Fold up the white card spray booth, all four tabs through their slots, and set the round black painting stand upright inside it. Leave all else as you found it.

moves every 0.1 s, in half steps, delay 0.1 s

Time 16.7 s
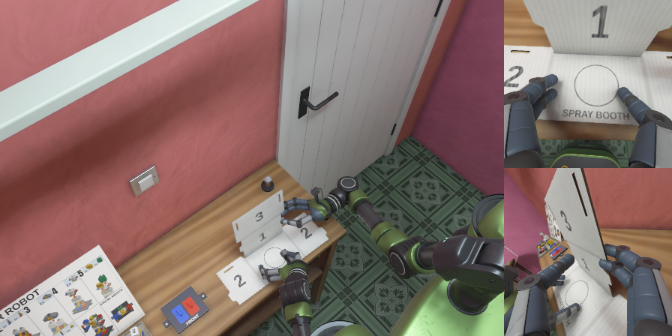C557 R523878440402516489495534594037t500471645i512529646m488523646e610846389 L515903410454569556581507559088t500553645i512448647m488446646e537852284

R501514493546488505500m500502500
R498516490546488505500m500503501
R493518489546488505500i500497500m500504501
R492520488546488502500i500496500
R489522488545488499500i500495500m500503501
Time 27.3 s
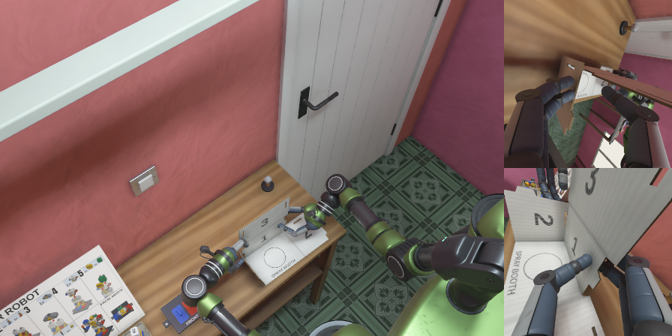C557 R519888436404525485476463590000t500498640i512515646m488509645e609846387 L487877407544571555544429556039t500529645i512472647m488473647e519850308

Lm500498500
hold
hold
L508498506
L517496511m500501500
L524494518
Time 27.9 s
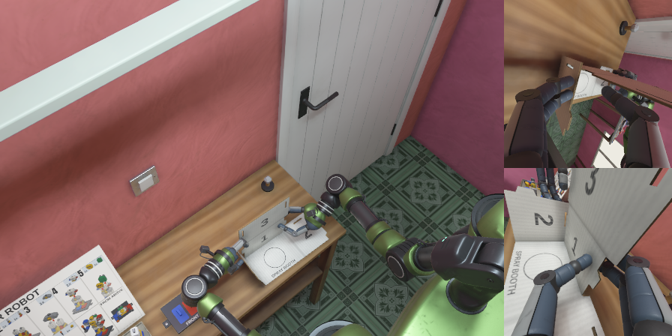C557 R519888436404525485476463590000t500498640i512515646m488509645e609846387 L487877407544571555544429556041t500529645i512472647m488470647e519850308

L526494519m500502499
L526494519
L524496518
L521496515
L514496509m500502500
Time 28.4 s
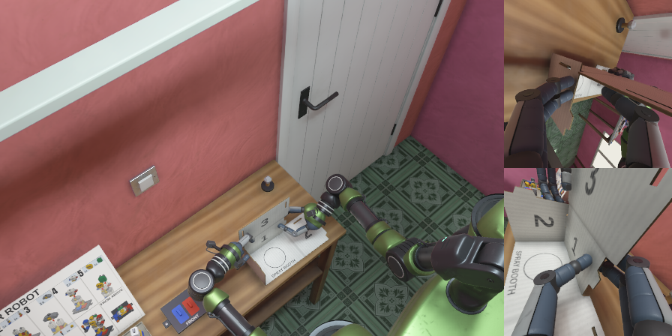C557 R519888436404525485476463590000t500498640i512515646m488509645e609846387 L492876411544571555544430556041t500529645i512472647m488470646e520850309

L500488497m500504500
L489478485m500506500
L491464479m500507499
L501456477m500503500
L506466484m500499500
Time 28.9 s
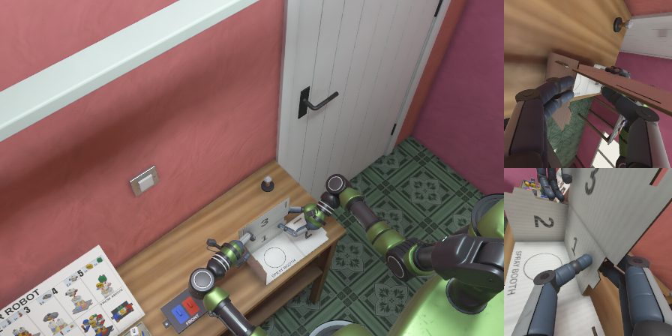C557 R519888436404525485476463590000t500498640i512515646m488509645e609846387 L492872410544571555544429556039t500529645i512472647m488473646e520850308

hold
hold
hold
hold
R500508497t500505498i500491497m500491496 L504498498500502506500
R500504497t500501500i500499500m500499500 L508498496503504513500
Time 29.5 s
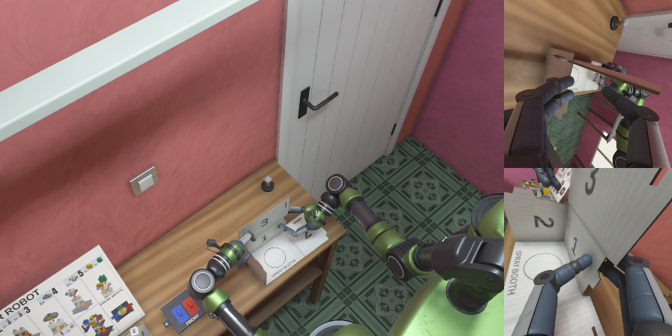C557 R519888436404525485476463590000t500498640i512515646m488509645e609846387 L493868408544571555544429556040t500529645i512472647m488472646e521850307

R500502497t500498500i500501500m500501500 L516498493505510522500
R498498499t500497500i500503500m500503500 L522500490506514531500
R500496500t500495500i500503499m500503499 L529498488508516538500
R506496502t500487503i500508500m500510500 L531498485506516542500
R522494514495504496500t500479504i500512501m500515501 L534498484508516543500
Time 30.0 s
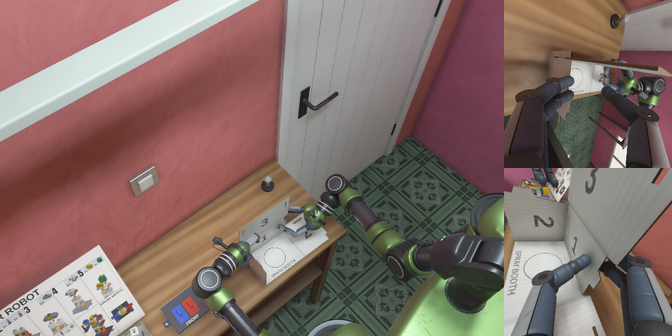C557 R519888436405526485476464590005t500494640i512519646m488513645e609847387 L496868407534576555561438549040t500529645i512472647m488472646e525851304

R540492523489508491500t500481504i500509501m500514501 L533500486508516543500
R557490535480516486500t500487503i500504501 L533500486508516543500
R566490537471520481500t500493501i500501500 L533502486508516543500
R564494530467522480500 L533502486507516545500
R557496522466524479500t500498500 L533502486507516545500
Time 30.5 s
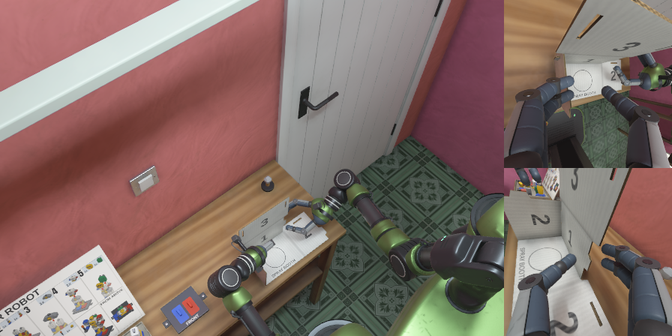C557 R527887442406531489480474595037t500473645i512528647m488527646e612847387 L502868404516581556581457539040t500529645i512472647m488472646e530852300

R549500513466526479500 L533502486508514543500
R545500506467526477500 L533502486510514545500
R541502501467526477500 L534504487510514545500
R540502499467526477500 L534506487510512545500
R535502498466524479500 L535508490510512545500
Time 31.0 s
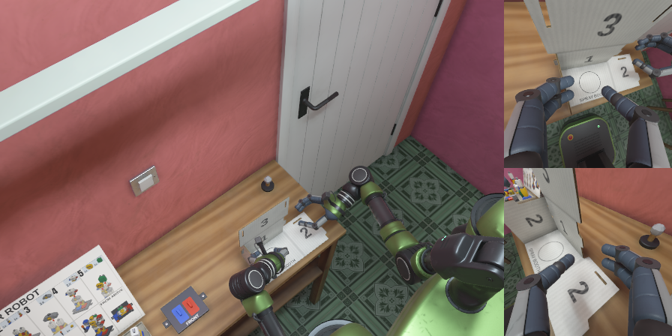C557 R538887445411545496497501600039t500471645i512528647m488528646e616848384 L508869402496579561595484527040t500529645i512472647m488472646e536853292

R534504497466524479500 L538512492510510545500
R532504496464522478500 L541524504508504543500
R532504493464522478500 L545542512511496540500
R529504493464522478500 L542572522515484531500
R526504491466522479500 L536600522522474521500
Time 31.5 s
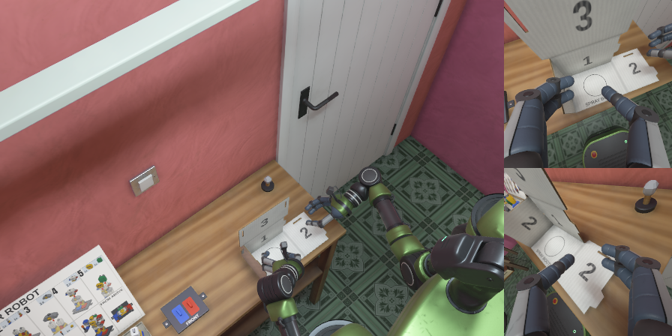C557 R546888445419558498516526595039t500471645i512528647m488528646e618850380 L516873402474570566596514523040t500529645i512472647m488472646e539852281

R523504491466522479500 L529620522524470512500
R522504490467524477500 L521626515520472507500
R520506488465524476500 L514610509516480503500
R520506488465524476500 L507584504
R519506487466524479500 L503560500
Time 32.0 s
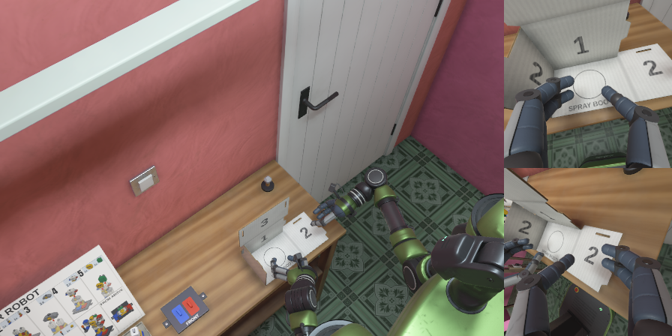C557 R551890443429570495537544582039t500471645i512528647m488528646e620850377 L521896406454557568588520542040t500529645i512472647m488472646e537851275

R519506487466524479500 L501544498
R519508487466524479500 L500532497
R519510487467524477500 L500522497
R517514489467524477500 L498522496
R519518490467524477500 Lt500503501
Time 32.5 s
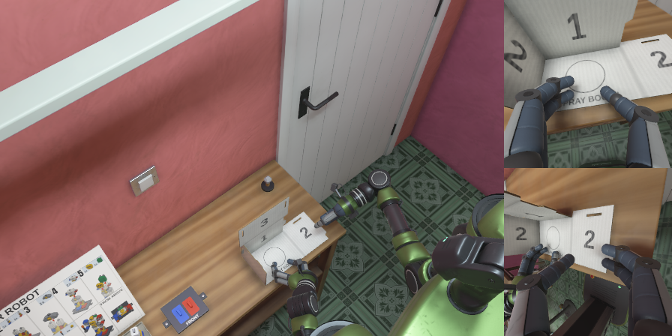C557 R556891440439578487558555560039t500471645i512528647m488528646e621851375 L522904407453555570588518545038t500527645i512472647m488472646e536851277

R518528491468522479500 Lt500504501
R518536494471518481500 Lt500505502
R513536497479514488500 Lt500506502
R508528499488508493500
R503516500 Lt500507502
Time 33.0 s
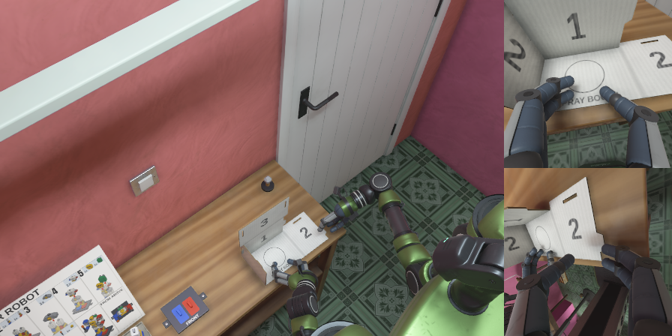C557 R560898438448583477574556538039t500471645i512528647m488528646e621851375 L522904407454555570588517545037t500526644i512472647m488472646e536851277

R500508500 Lt500508503
R500502500
Lt500509503
hold
Lt500510502
R494504500
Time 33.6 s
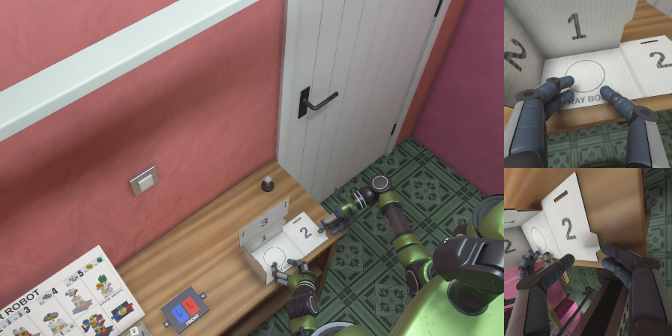C557 R560900438449583476575556535039t500471645i512528647m488528646e621851375 L522904407454554570588517545038t500527645i512472647m488472646e537851276

R487512500 Lt500511502
R484514497
R484512494 Lt500511502
R486506491 Lt500512502
R488502493
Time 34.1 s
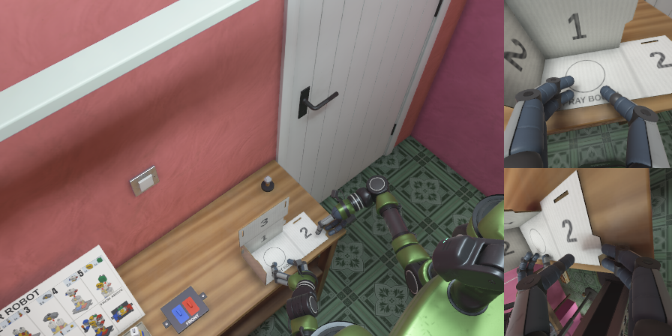C557 R558902438449583477575556535039t500471645i512528646m488527646e621851375 L522903407454554570588517545038t500527645i512472647m488472646e537851276

R491500492 Lt500513502
R494500495502500501500
R498498493508500506500
R502498491518500515500i500497500 Lt500514502
R505498488526500525500
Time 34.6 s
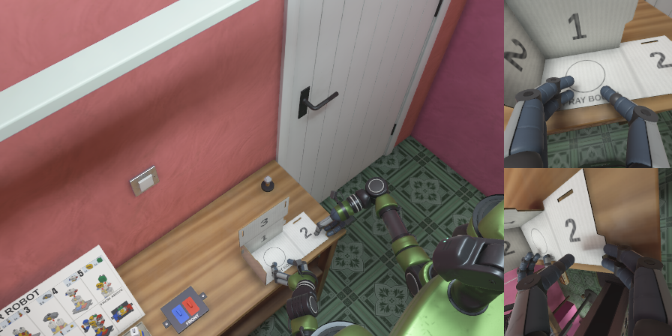C557 R557901437448583479574556537041t500471645i512531647m488527646e621851373 L522903407454554570588517545038t500527645i512472647m488472646e537851276

R507498488530502533500i500495500
R509496489529504537500 Lt500515502
R508496491526510540500i500493499
R505496491522518539500i500492499
R504496493516526537500i500491499
